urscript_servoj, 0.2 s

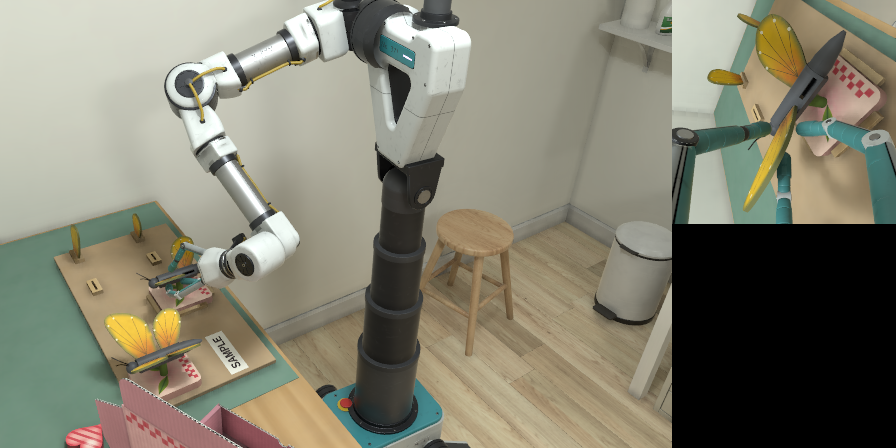R joints 76 8 -133 103 55 -107 7, 490 -158 110, 38 -73 -57, -7 59 -80, 30, tips 0 -22 199, 18 11 200, -19 11 199. Torso joints 529. Base. Camera 762 997 1027, -42 -72 -55, -87 49 4
servoj([1.3310, 0.1395, -2.3271, 1.8011, 0.9631, -1.8705, 0.1259])
rq_move(211)
set_thumb([0.000, -0.022, 0.199])
set_index([0.018, 0.011, 0.200])
set_middle([-0.019, 0.011, 0.199])
set_torso([0.529])
set_base([0.000, 0.000, 0.0000])

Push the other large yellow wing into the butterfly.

servoj([1.3489, 0.0975, -2.2790, 1.8108, 1.0156, -1.9186, 0.1290])
set_middle([-0.018, 0.011, 0.199])
set_base([0.000, 0.000, -0.0001])
